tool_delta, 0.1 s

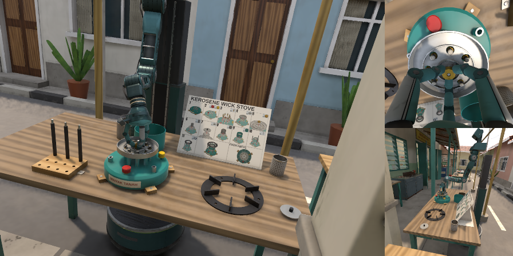R -165 461 938, 0 100 0, -48 0 88, 19, tips 0 -17 151, 15 9 151, -17 10 152. Base. Camera 595, 4 36 93, 99 -12 0

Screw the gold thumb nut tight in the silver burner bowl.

R498501498501500505499t500526483i468482474m537480471 B500500500
